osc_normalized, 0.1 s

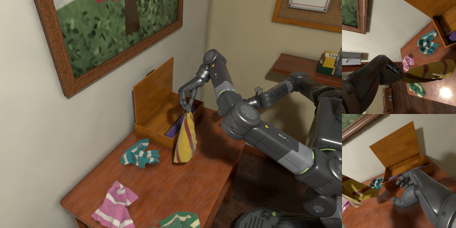R 469 -111 191, 37 80 -47, 90 -43 0, 38, tips 15 20 124, 21 73 125, 4 73 125, -12 74 122, -27 75 109. L 562 133 355, -25 45 -86, -92 -39 6, 0, tips 15 -45 125, 20 -56 127, 3 -47 126, -12 -47 122, -28 -49 109. Camera 237 894 982, 37 -69 -62, -88 -47 0

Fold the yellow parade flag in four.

[0.002, -0.002, -0.001, 0.000, 0.000, 0.000, 0.21, 0.000, 0.000, 0.000, 0.000, 0.000, 0.000, 0.000, 0.000, 0.000, 0.000, 0.000, 0.000, 0.000, 0.000, 0.000, 0.000, 0.008, 0.000, 0.031, 0.009, 0.036, 1.00, 0.000, 0.000, 0.000, 0.000, 0.000, 0.000, 0.000, 0.000, 0.000, 0.000, 0.000, 0.000, 0.000, 0.000, 0.000]
